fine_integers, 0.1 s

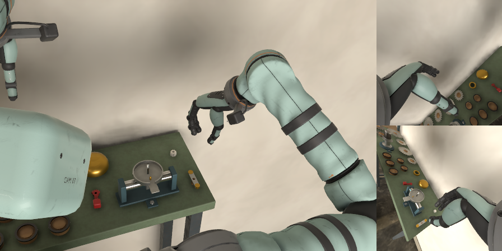R 398 -376 1056, -8 10 -99, 88 48 -3, 25, tips 12 20 105, 18 58 105, 3 59 105. L 437 -49 1232, 0 0 -100, -100 0 0, 81, tips 13 10 103, 18 -89 104, 3 -90 105. Camera -179 -91 1668, 67 -29 -68, -34 -94 7
39796,-37631,105551,-15487,-25918,-645,2540,1237,2041,10484,1774,5833,10528,348,5851,10525,43670,-4935,123242,-22209,22206,43,8060,1273,1030,10332,1783,-8901,10427,340,-8950,10525

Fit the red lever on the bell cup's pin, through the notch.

41974,-30817,102385,-11583,-27951,-896,2507,1252,2123,10468,1770,5835,10546,346,5781,10493,43712,-4897,123273,-22217,22218,18,8060,1273,1030,10332,1783,-8901,10427,340,-8950,10525
